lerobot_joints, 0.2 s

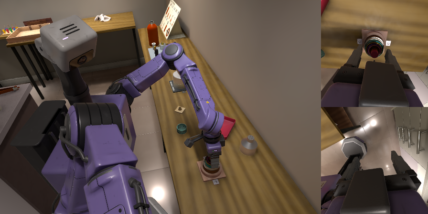R joints 160 -16 -62 108 53 -92 -38, 328 -492 290, 0 0 -100, 0 -100 0, 94. L joints 118 29 64 111 -51 -84 105, 451 68 92, 9 1 -100, 11 -99 0, 68. Torso joints 685. Base. Camera 337 -438 800, -11 76 -65, 99 6 -9
{"right_j1.pos": 160.2, "right_j2.pos": -15.6, "right_j3.pos": -61.7, "right_j4.pos": 107.8, "right_j5.pos": 52.9, "right_j6.pos": -92.4, "right_j7.pos": -38.2, "right_grip.pos": 100, "left_j1.pos": 118.2, "left_j2.pos": 29.3, "left_j3.pos": 64.0, "left_j4.pos": 110.9, "left_j5.pos": -51.5, "left_j6.pos": -83.9, "left_j7.pos": 105.1, "left_grip.pos": 72, "t1.pos": 685.4, "forward.pos": 0.0, "left.pos": 0.0, "turn_left.pos": 0.0}

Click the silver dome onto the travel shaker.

{"right_j1.pos": 160.3, "right_j2.pos": -15.6, "right_j3.pos": -61.7, "right_j4.pos": 107.7, "right_j5.pos": 52.9, "right_j6.pos": -92.6, "right_j7.pos": -38.1, "right_grip.pos": 100, "left_j1.pos": 120.8, "left_j2.pos": 30.7, "left_j3.pos": 66.4, "left_j4.pos": 106.4, "left_j5.pos": -44.2, "left_j6.pos": -90.4, "left_j7.pos": 101.7, "left_grip.pos": 52, "t1.pos": 684.9, "forward.pos": 0.0, "left.pos": 0.0, "turn_left.pos": 0.0}
